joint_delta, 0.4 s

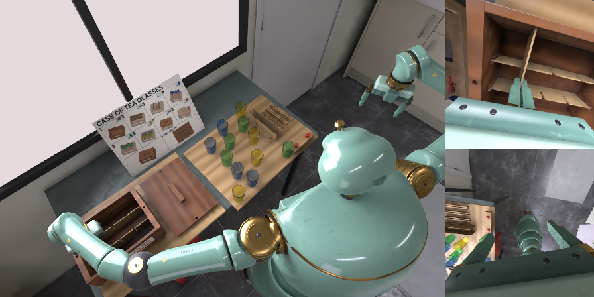R joints 144 78 -102 122 -122 145 -142, 341 -361 317, 1 0 -100, -74 -67 -1, 110. L joints 98 88 -99 50 127 -99 11, 316 755 95, 0 0 -100, 33 -94 0, 2. Torso joints 303. Base. Camera -48 351 1066, 50 -14 -85, -35 -94 -5

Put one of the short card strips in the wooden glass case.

R500499500500500500501500 L455493477495513576461498
